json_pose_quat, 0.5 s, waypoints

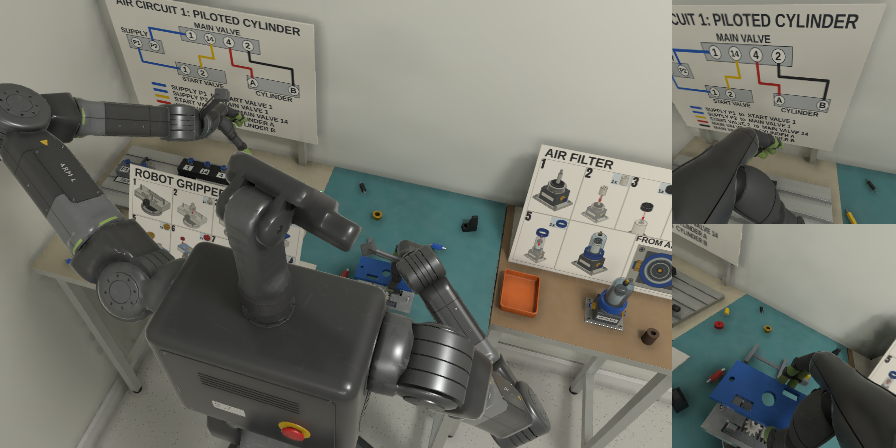R 362 -110 122, 0 23 -97, 100 1 0, 54, tips 15 13 124, 24 81 125, 6 82 125, -10 43 56, -22 41 51. L 531 303 271, 29 -51 -81, -87 -50 0, 96, tips 15 12 123, 21 -106 124, 4 -106 125, -13 -107 122, -28 -104 102. Base. Camera -355 -198 1159, 61 19 -77, 30 -95 0
{"right": {"position": [0.362, -0.110, 0.122], "rotation": [0.081, -0.700, -0.705, -0.080], "gripper": 0.054, "thumb": [0.015, 0.013, 0.124], "index": [0.024, 0.081, 0.125], "middle": [0.006, 0.082, 0.125], "ring": [-0.010, 0.043, 0.056], "little": [-0.022, 0.041, 0.051]}, "left": {"position": [0.531, 0.303, 0.271], "rotation": [0.154, 0.824, -0.475, 0.267], "gripper": 0.096, "thumb": [0.015, 0.012, 0.123], "index": [0.021, -0.106, 0.124], "middle": [0.004, -0.106, 0.125], "ring": [-0.013, -0.107, 0.122], "little": [-0.028, -0.104, 0.102]}, "base": [0.000, 0.000, 0.000]}

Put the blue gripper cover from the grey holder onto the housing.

{"right": {"position": [0.342, -0.114, 0.095], "rotation": [0.087, -0.700, -0.704, -0.082], "gripper": 0.039, "thumb": [0.016, 0.035, 0.120], "index": [0.023, 0.069, 0.124], "middle": [0.006, 0.070, 0.123], "ring": [-0.010, 0.042, 0.056], "little": [-0.021, 0.041, 0.051]}, "left": {"position": [0.532, 0.303, 0.271], "rotation": [0.156, 0.824, -0.474, 0.270]}, "base": [0.001, 0.001, 0.000]}
